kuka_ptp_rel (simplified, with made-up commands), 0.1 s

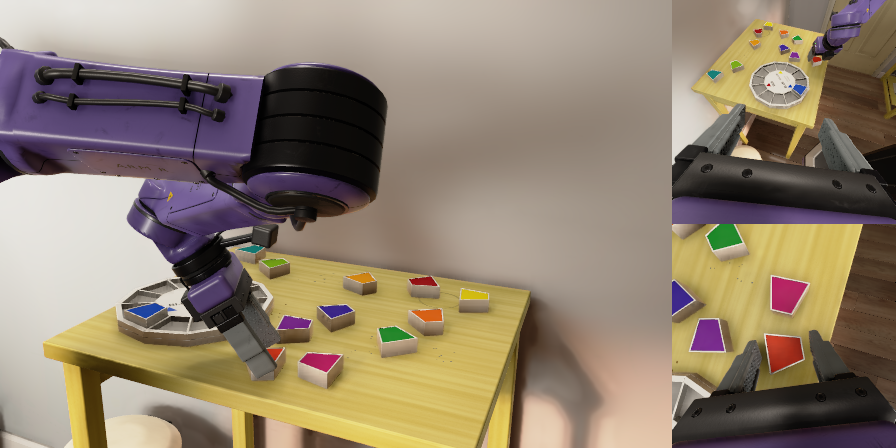R joints 98 93 53 140 6 112 95, 326 -413 30, 12 -50 -86, -97 -23 0, 62. L joints 111 58 71 119 127 45 -68, 448 36 250, 5 -83 -56, -100 1 -10, 94. Torso joints 706. Camera -326 -632 382, 95 19 -27, 20 -98 0

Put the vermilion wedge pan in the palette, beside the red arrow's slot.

R: PTP_REL {A1 -0.03, A2 0.02, A3 -0.03, A4 0.09, A5 -0.10, A6 0.07, A7 0.02}
R: GRIP(39.3)
